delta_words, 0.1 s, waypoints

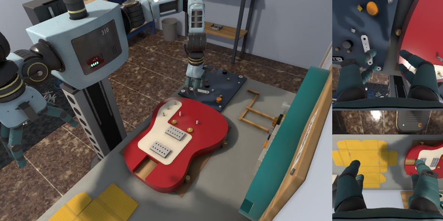R -305 363 298, 0 100 0, 60 0 80, 112, tips 19 -66 131, 19 66 131, -19 66 131, -19 -66 131. L 86 603 735, 0 100 -1, -44 -1 -90, 48, tips 18 32 130, 19 -32 131, -19 -32 131, -19 32 131. Base. Camera 684, -5 71 71, 100 7 0

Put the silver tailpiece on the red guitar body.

R near 1 tipaway 0t500500500i500500500m500500500r500500500 L right 24 down 32 away 58 tipaway 1 ccw 3 open 1t500500500i500499500m500499500r500500500 B500500500
